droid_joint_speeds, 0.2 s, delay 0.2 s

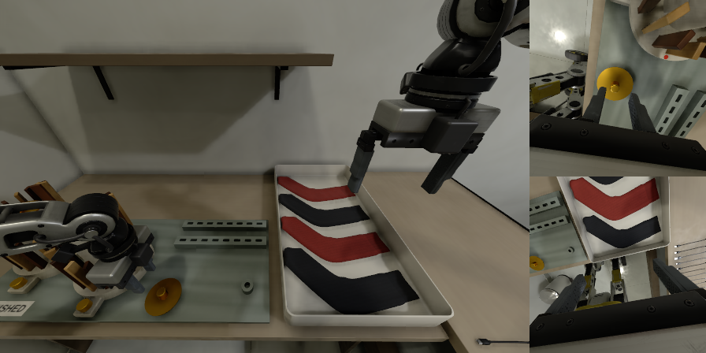R joints 129 51 -101 115 -60 98 -117, 353 -197 375, 0 0 -100, 0 -100 0, 110. L joints 95 74 -115 128 -102 73 -34, 323 289 115, 0 0 -100, 100 1 0, 38. Torso joints 437. Base. Camera 128 2 547, 82 2 -58, 2 -100 0

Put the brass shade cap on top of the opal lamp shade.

[0.00, 0.00, 0.00, 0.00, 0.00, 0.00, -0.01, 0.00, -0.12, -0.09, -0.04, -0.06, -0.12, -0.10, 0.08, 0.65, 0.000, 0.000, 0.000, 0.00]
